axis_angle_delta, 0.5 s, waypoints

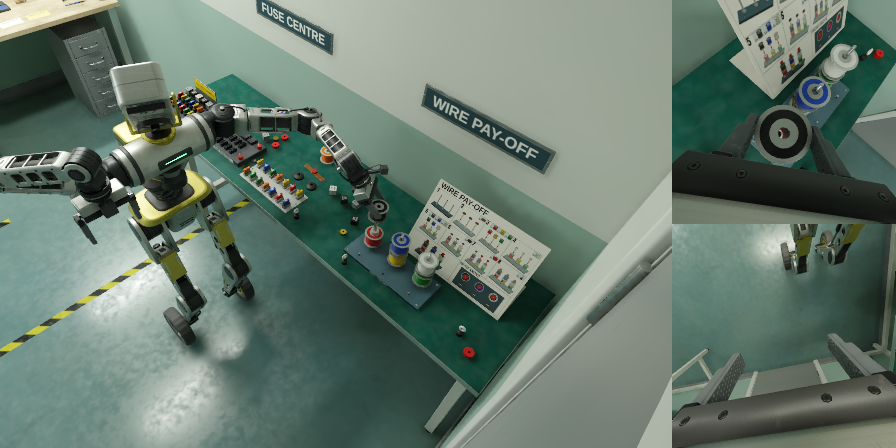R 297 -274 437, 0 0 -100, 0 100 0, 110. L 601 438 221, 49 29 -82, 50 -86 0, 67. Base. Camera 1166 -408 1315, -43 48 -77, 71 71 4

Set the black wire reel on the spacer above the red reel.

right position: 0.0 0.0 0.0
left position: 0.0 0.0 -7.1; rotation: 0.58 -0.34 -0.74 0.3; gripper: 5.9
base: 0.0 0.0 0.0
